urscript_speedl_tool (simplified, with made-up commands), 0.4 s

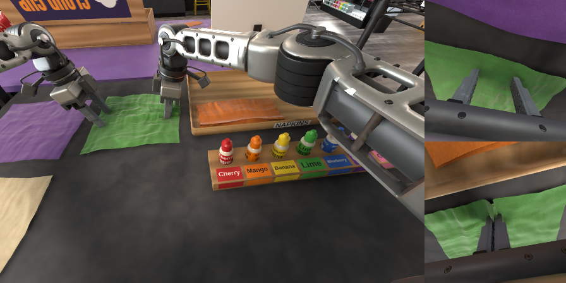R -135 349 430, -26 96 -4, 13 0 -99, 2. L -317 340 408, 25 97 4, -13 0 99, 53. Base. Head -8 48. Camera 365, 0 74 67, 100 0 0

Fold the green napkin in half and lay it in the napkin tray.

right: speedl(in_tool([0.000, 0.000, 0.000, 0.00, 0.00, 0.00]), a=5)
right: rq_move(255)
left: speedl(in_tool([0.002, 0.001, 0.009, 0.00, 0.00, 0.00]), a=5)
left: rq_move(133)
set_base([0.000, 0.000, 0.000])
set_head([0.00, 0.00])
